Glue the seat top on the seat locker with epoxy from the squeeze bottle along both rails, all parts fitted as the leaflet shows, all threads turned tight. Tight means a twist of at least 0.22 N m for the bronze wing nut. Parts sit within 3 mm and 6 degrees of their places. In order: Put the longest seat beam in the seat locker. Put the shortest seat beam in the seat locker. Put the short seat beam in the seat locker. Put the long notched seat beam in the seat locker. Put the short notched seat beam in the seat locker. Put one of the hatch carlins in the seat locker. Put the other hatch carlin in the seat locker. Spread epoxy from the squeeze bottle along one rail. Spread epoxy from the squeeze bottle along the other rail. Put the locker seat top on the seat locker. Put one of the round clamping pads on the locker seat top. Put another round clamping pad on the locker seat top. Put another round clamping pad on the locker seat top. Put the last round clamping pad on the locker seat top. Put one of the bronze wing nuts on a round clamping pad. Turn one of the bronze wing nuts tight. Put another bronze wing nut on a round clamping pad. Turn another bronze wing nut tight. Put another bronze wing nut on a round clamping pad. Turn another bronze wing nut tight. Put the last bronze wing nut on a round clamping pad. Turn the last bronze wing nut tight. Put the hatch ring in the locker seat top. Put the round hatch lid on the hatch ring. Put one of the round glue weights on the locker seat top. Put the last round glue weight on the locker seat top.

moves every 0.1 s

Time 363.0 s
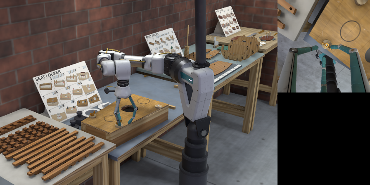C522 R482709669500600500560500580049t500471699i529518700m475515699e457650752

R489499479500580500500i493500500e496495486
R481499483500579500500i493499499e498495493
R476499488500579500500i493498499e500496498
R472499497500579500500i493497499
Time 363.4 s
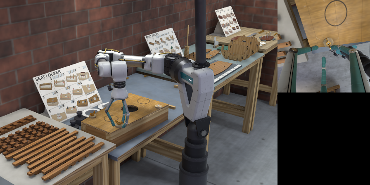C522 R477709664500600500600500509049t500471699i528519700m475515699e456648748

R470499505500580500500i493496498
R472499516500580500500i492495498
R476499522500575501500i493494498
R484499520500556501500i493493498
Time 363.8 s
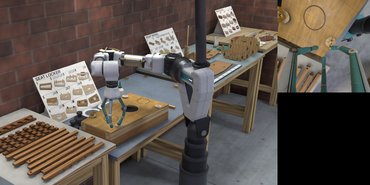C522 R468709667501600500573500432047t500471699i525519700m475515699e457648753

R491499512500533501500
R497499505i495492498
hold
Ri499494499
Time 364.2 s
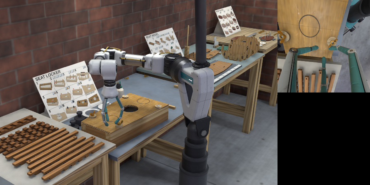C522 R465709670500600500551500414044t500471699i522515699m475515699e458648757

Ri499495500
Ri500495500
R502498498500493500500i501496500
R503495493500472500500
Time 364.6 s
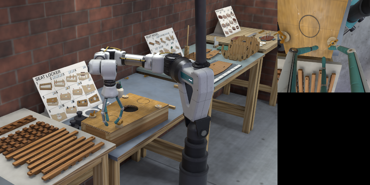C522 R465709670500600500551500414044t500471699i522513699m475515699e458648757

R506491487500449500500i502497500e496496489
R509487483500432500500i502498500e495494483
R515486483500425500500i503498500
R522488489500422500500i503499500
